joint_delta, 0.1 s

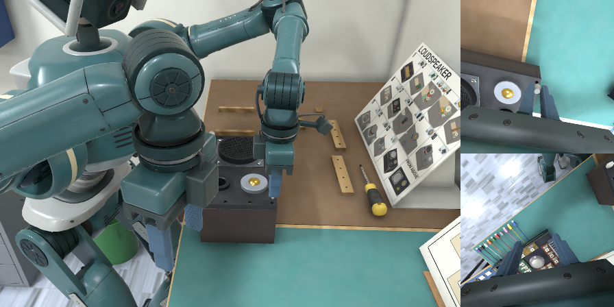R joints 143 60 -114 103 -60 106 45, 382 -311 309, 0 1 -100, 5 100 1, 56. L joints 114 15 -106 98 -67 78 98, 411 5 153, -1 -1 -100, 35 -94 1, 13. Torso joints 320. Base. Camera 559 -591 656, -31 76 -57, 93 38 0

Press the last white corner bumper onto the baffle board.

L499501499501499499499487 B500500500
